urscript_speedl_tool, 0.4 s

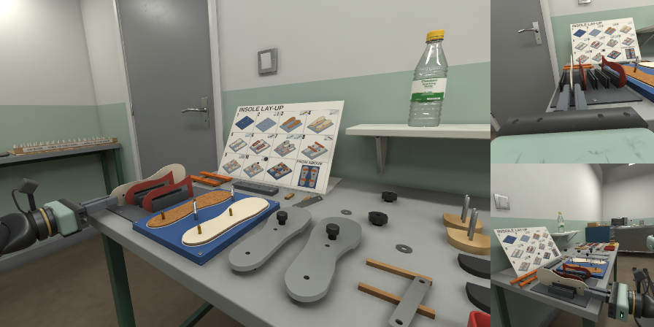R -354 207 548, 59 -3 80, 80 0 -59, 8. Base. Camera 222, -1 22 98, 100 3 0

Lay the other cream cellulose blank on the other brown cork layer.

speedl(in_tool([0.017, 0.000, 0.001, 0.00, 0.00, 0.00]), a=5)
rq_move(254)
set_base([0.000, 0.000, 0.000])
